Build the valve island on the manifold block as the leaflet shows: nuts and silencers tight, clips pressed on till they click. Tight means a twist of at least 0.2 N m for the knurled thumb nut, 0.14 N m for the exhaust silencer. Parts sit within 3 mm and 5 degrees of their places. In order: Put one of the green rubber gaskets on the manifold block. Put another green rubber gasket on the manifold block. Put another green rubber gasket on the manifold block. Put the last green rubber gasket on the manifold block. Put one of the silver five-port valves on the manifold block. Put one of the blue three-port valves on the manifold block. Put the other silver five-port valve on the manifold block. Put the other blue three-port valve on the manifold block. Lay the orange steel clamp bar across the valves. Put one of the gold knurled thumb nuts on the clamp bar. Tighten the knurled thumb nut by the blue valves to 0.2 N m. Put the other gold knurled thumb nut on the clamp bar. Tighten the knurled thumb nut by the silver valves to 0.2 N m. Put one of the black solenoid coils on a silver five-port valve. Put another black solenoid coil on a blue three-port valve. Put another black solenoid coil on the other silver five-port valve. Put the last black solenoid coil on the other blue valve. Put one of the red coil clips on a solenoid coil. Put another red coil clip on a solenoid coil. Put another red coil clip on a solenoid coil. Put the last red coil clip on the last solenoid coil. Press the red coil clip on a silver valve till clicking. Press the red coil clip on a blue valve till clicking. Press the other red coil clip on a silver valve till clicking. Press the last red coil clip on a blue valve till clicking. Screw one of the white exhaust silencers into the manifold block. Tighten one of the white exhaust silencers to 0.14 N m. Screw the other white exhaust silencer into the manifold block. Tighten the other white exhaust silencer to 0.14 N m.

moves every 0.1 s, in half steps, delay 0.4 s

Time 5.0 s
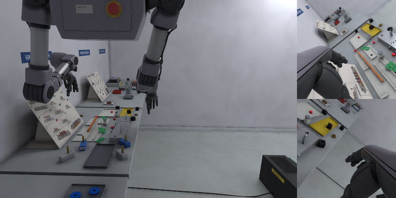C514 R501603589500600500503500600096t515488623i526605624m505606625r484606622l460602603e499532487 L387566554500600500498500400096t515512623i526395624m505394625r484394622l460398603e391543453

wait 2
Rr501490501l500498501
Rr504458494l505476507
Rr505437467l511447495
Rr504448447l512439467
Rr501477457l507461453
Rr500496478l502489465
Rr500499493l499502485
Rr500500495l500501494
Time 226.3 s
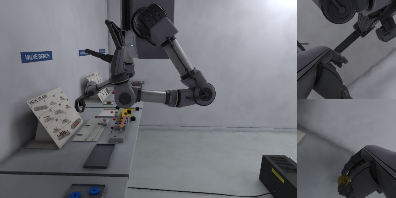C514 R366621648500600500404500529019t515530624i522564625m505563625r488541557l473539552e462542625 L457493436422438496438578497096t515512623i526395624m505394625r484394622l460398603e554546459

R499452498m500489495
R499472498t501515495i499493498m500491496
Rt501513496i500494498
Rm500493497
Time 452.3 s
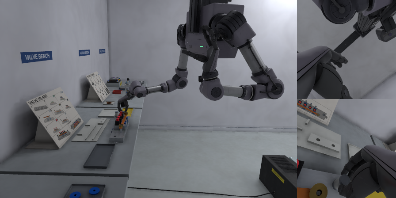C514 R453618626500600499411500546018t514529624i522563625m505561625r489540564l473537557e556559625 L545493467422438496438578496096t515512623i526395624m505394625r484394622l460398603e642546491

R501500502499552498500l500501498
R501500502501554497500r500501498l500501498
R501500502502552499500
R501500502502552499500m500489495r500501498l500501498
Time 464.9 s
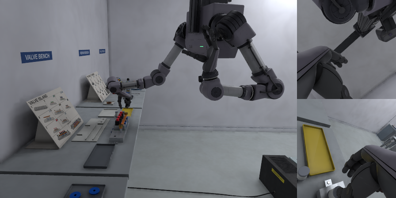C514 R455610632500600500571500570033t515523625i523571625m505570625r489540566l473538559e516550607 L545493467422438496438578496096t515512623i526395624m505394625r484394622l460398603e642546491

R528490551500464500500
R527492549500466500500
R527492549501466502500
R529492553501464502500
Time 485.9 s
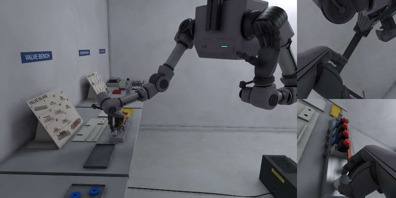C514 R451617538499600500552500585017t515530624i522563625m505562625r488543555l472540551e512547539 L583493429426438473442578478096t515512623i526395624m505394625r484394622l460398603e668546480

R498502501t502515496i500493498m500494498
R498504501t501505499i500498499m500498499
R500508500500498500500t500499500i500501500m500501500
R501510502500490500500
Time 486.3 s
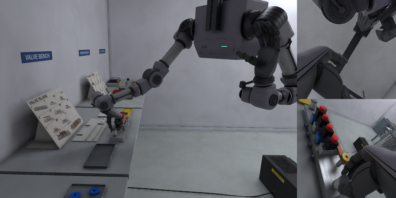C514 R451617538500600500576500565017t515530624i522563625m505562625r488543555l472540551e505542539 L583493429426438473442578478096t515512623i526395624m505394625r484394622l460398603e668546480

R501508502500468500500t500499500
R500504500500442500500t500499500i500501500m500501500
R502502499500416500500t500497500i500503500m500503500
R502502499500402500500t500492500i501507501m500508500r500499503l500499502
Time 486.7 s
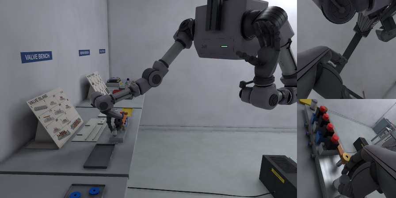C514 R451617538500600500575500566019t515530624i522565625m505563625r488543555l472540551e505541538 L583493429426438473442578478096t515512623i526395624m505394625r484394622l460398603e668546480

R502502499500396500500t500494500r500499505l500499504
R500500500501394502500i500503500r500500506l500499505
R501500502501396502500m500501500r500499506l500499505
R503500501501396502500r500499505l500499504
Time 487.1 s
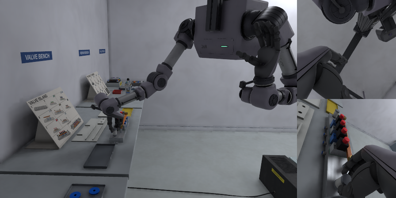C514 R450618538500600499543500590023t515528625i522566625m505565626r488543555l472540551e514548539 L583493429427438473442578478096t515512623i526395624m505394625r484394622l460398603e668546480

R502500499498396501500r500498504l500499504
R500500500498396501500
R499500503498394501500t500501500
R501500502498394501500
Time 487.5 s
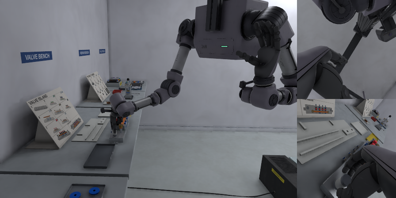C514 R451618538501600500465500594034t515522625i523571625m505572626r488542562l473539556e534558546 L583493429427438473442578478096t515512623i526395624m505394625r484394622l460398603e668546480

R500500500496394502500
R500500500496396502500
R498500501497394499500
R498500501497394499500
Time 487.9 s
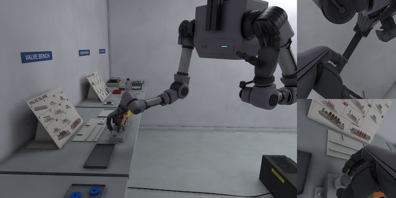C514 R451618538502600501409501541034t515522625i523571625m505572626r489540566l473538560e547562561 L583493429426438473442578478096t515512623i526395624m505394625r484394622l460398603e668546480

R497498499497396499500
R500498500496394497500
R498498501496394497500
R497496499496396497500
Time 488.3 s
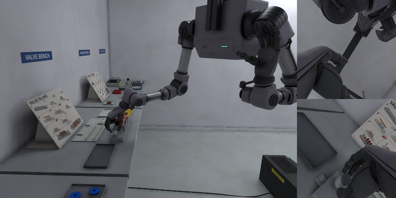C514 R451618539501600502407501462034t515523625i523571625m505572626r489540566l473538560e547560579 L583493429426438473442578478096t515512623i526395624m505394625r484394622l460398603e668546480

R499496498496396497500
R499496498498394496500
R499498498498392496500
R498498496498392496500
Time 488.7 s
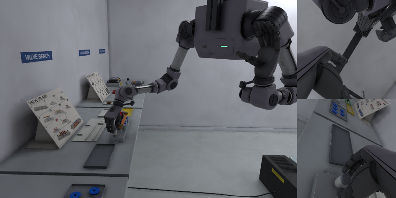C514 R451619539500600502462502408034t515523625i523571625m505572626r489540566l473538560e532554590 L583493429426438473442578478096t515512623i526395624m505394625r484394622l460398603e668546480

R499496498501396497500
R501496497501396497500
R503498496503396496500
R503496496503398496500
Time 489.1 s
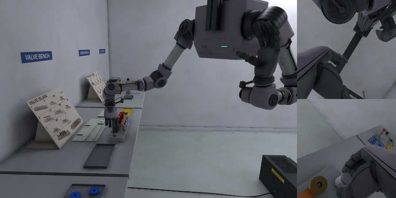C514 R451619539499600500540501408034t515523625i523571625m505572626r489540566l473538560e513549578 L583493429427438473442578478096t515512623i526395624m505394625r484394622l460398603e668546480

R503494496502414499500
R502496499502436499500
R503500501504466498500
hold
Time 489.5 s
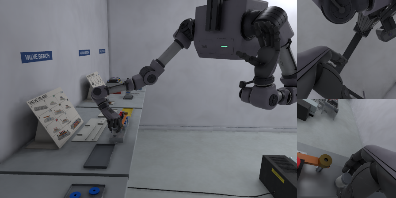C514 R450619539499600499593500464034t515523625i523571625m505571626r489540566l473538560e498539554 L583493429427438473442578478096t515512623i526395624m505394625r484394622l460398603e668546481

R500498500502498499500
hold
hold
Rt500502500i500499500m500498500
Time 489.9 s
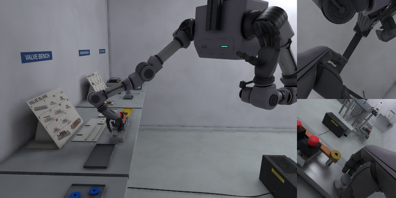C514 R451618538500600499599500512034t515523625i523571625m505571626r489540566l473538560e495533542 L583493429427438473442578478096t515512623i526395624m505394625r484394622l460398603e668546480

Rt500505500i500496500m500495500
R500500500501502502500t500505500m500495500
Rt500505500i500496500m500494500
R502500499500502500500t500505500i500496500m500494500
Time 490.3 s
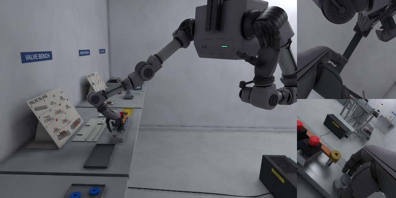C514 R451618538501600500599499513033t515523625i523571625m505571626r489540566l473538560e495532541 L583493429426438473442578478096t515512623i526395624m505394625r484394622l460398603e668546480

R499500498500508500500t500504500i500496500m500494500
R500500500500532500500t500499500i500496501m500494500
R500500500498558501500t500502499i500501500m500499499
R500500500498582501500t501509498i500498499m500497498r500501499l500500499
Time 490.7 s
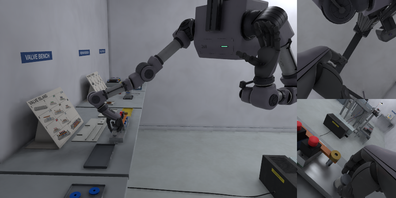C514 R451618538500600501599500512023t515528625i522567625m505565626r489540566l473538560e496534542 L583493429426438473442578478096t515512623i526395624m505394625r484394622l460398603e668546480

R498500501500598500500t502516496i500495498m500495497r500500497l500500497
R499500503498604501500t503517495i499492498m500493497
R501500502498604501500r500500497
R503500501498606501500i499491497m500493497r500500497l500500498
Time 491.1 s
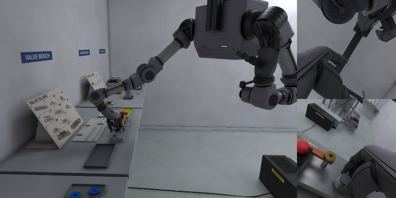C514 R451618538500600500598501480020t514529625i522565626m505562626r489540566l473538560e496536547 L583493429426438473442578478096t515512623i526395624m505394625r484394622l460398603e668546480

R503500501496606502500t503515495l500500498
R503500501496606502500t503516495m500494498r500500497l500500498
R503500501496606502500l500500498
R504500498496604502500r500501497l500501498
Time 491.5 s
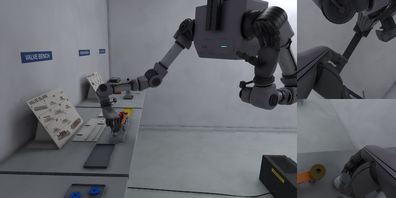C514 R450618538500600502556502417016t514532624i522565625m505560625r489540562l473538557e507546569 L583493429426438473442578478096t515512623i526395624m505394625r484394622l460398603e668546480

R504500498498606501500
R503498496498608501500r500501498l500501498
R503498496499606503500
R500498496500606504500
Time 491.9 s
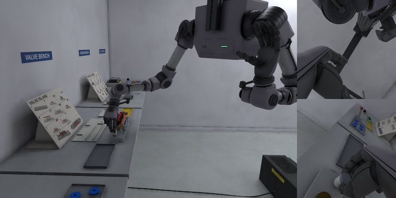C514 R450618539500600502480502402016t514531624i522564625m505560625r489540559l473538554e524552588 L583493429426438473442578478096t515512623i526395624m505394625r484394622l460398603e668546480

R500498496500604504500t504516495r500502499l500501499
R500498496501604502500
R499498494501604502500
R497498495502604504500
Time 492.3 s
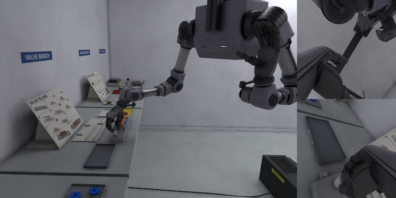C514 R451618539501600500415501447016t514531624i522564625m505560625r488541557l473539552e542558586 L583493429426438473442578478096t515512623i526395624m505394625r484394622l460398603e668546480

R497498495501606502500
R495498496503604501500
R495498496503606501500
R495498496503606501500
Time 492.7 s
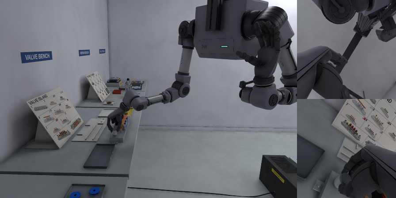C514 R451618539501600499403501524016t514531624i522564625m505560625r488543556l472540551e550562568 L583493429427438473442578478096t515512623i526395624m505394625r484394622l460398603e668546480

R495498498500604500500
R495496498500604500500
R495496498502604499500
R495496498502604499500
